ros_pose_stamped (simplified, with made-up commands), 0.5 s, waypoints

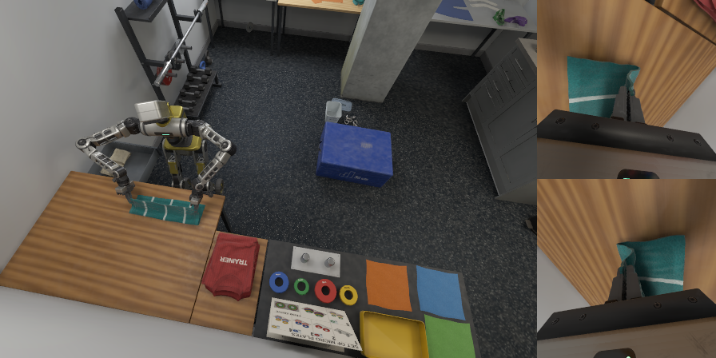R 485 -222 917, 50 4 -86, -85 19 -49, 3. L 543 231 917, 47 -18 -86, 87 -6 49, 3. Base. Camera 1093 687 2361, -49 1 -87, -3 100 2
right_pose: {position: {x: 0.4851, y: -0.2216, z: 0.9170}, orientation: {x: -0.620, y: 0.740, z: -0.152, w: 0.212}}
right_gripper: {position: 0.0034}
left_pose: {position: {x: 0.5432, y: 0.2309, z: 0.9168}, orientation: {x: 0.719, y: 0.645, z: 0.121, w: 0.231}}
left_gripper: {position: 0.0027}
base: {forward: 0.0000, left: 0.0000, turn_left: 0.000}

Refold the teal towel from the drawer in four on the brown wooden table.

right_pose: {position: {x: 0.4574, y: -0.2172, z: 0.8888}, orientation: {x: -0.611, y: 0.733, z: -0.191, w: 0.228}}
right_gripper: {position: 0.0052}
left_pose: {position: {x: 0.5151, y: 0.2350, z: 0.8886}, orientation: {x: 0.713, y: 0.636, z: 0.152, w: 0.253}}
left_gripper: {position: 0.0000}
base: {forward: -0.0002, left: 0.0000, turn_left: 0.000}
